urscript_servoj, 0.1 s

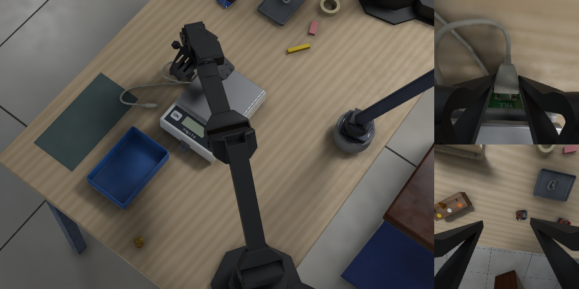R joints -1 -1 96 2 90 -3, 395 -469 199, -8 4 -100, -4 100 4, 66. L joints 49 54 40 -1 84 -142, 448 33 33, 4 -1 -100, -20 -98 1, 32. Camera 33 881 1692, 15 -38 -91, -90 -43 3
servoj([-0.0184, -0.0215, 1.6824, 0.0337, 1.5641, -0.0600]) # right
rq_move(0) # right
servoj([0.8530, 0.9383, 0.7017, -0.0241, 1.4610, -2.4839]) # left
rq_move(132) # left

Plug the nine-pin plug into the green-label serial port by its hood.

rq_move(150) # left
